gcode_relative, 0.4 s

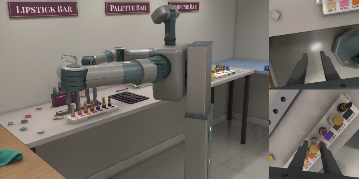R 546 76 88, 0 0 -100, -100 -8 0, 36. L 482 356 136, 0 0 -100, -43 -90 0, 36. Base. Camera -384 1532 622, 38 -89 -26, -92 -39 -3

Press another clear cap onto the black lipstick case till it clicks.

T1 G91 G1 X0.3 Y0.3 Z13.5 A0.0 B0.0 C0.0 S35.6
T2 G91 G1 X-0.3 Y-0.1 Z0.2
